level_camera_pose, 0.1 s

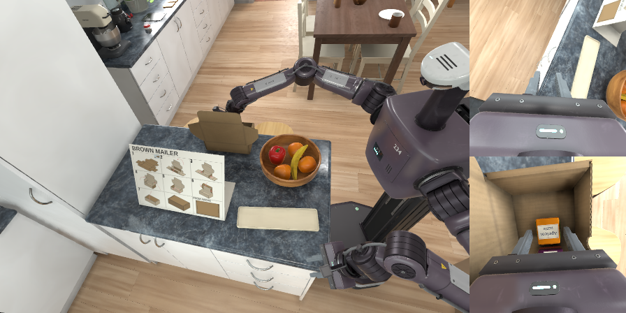R -159 937 879, -31 95 8, 23 0 97, 64. L 132 803 185, -51 85 15, -11 -24 97, 30. Base. Camera 1885, -10 79 61, 99 13 0
R460734470469595508523500597064 L533701296449585515489476597030 B500500500

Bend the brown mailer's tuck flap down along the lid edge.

R462726469468595508523500597064
